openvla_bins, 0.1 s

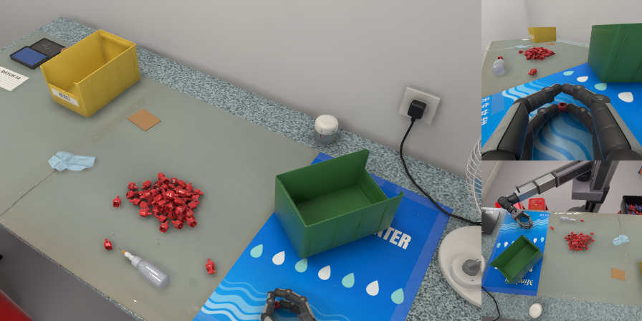R 70 280 943, -38 -45 81, 92 -28 27, 0, tips 18 -6 146, 18 7 146, -18 15 146, -18 -12 147. Camera 899, 0 -70 -72

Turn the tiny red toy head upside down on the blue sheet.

128 128 128 128 128 128 0 128 128 128 128 128 128 128 128 128 128 128 128
